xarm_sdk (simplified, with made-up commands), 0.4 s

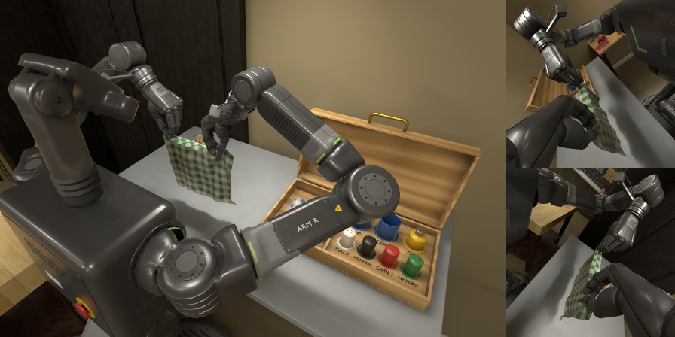R 333 -33 303, 0 0 -100, 8 100 0, 0, tips 16 43 123, 24 57 125, 6 54 126, -10 43 56, -22 42 51. L 334 148 302, 0 0 -100, -5 100 0, 0, tips 17 -40 124, 23 -58 125, 7 -50 127, -10 -43 56, -22 -42 51. Base. Camera -138 -441 724, 66 43 -62, 53 -85 -1
right.set_servo_cartesian([333.3, -32.7, 302.7, 179.8, 0.1, 175.7])
right.set_gripper_position(0)
right.move_thumb(15.6, 42.6, 123.5)
right.move_index(23.7, 56.7, 125.1)
right.move_middle(5.8, 54.2, 125.5)
right.move_ring(-10.5, 43.2, 55.7)
right.move_little(-22.1, 41.9, 50.7)
left.set_servo_cartesian([333.9, 148.2, 302.0, -179.9, 0.1, -177.2])
left.set_gripper_position(0)
left.move_thumb(17.4, -40.5, 124.3)
left.move_index(22.9, -58.2, 124.7)
left.move_middle(7.2, -49.9, 127.0)
left.move_ring(-10.1, -43.0, 55.9)
left.move_little(-21.8, -41.7, 50.8)
base.move(0.0, 0.0, 0.0)

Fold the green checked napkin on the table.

right.set_servo_cartesian([338.1, -32.7, 282.9, 179.9, 0.1, 175.5])
right.move_thumb(15.8, 51.8, 120.8)
right.move_index(22.7, 52.3, 123.6)
right.move_middle(5.5, 48.0, 122.5)
right.move_ring(-10.7, 43.5, 55.5)
right.move_little(-21.4, 41.2, 51.2)
left.set_servo_cartesian([338.6, 148.2, 283.1, -179.9, 0.1, -177.2])
left.move_thumb(16.4, -52.0, 120.2)
left.move_index(22.9, -56.5, 124.3)
left.move_middle(5.7, -41.5, 122.7)
left.move_ring(-10.3, -43.3, 55.7)
left.move_little(-21.4, -41.7, 50.8)
base.move(0.3, -0.1, 0.0)
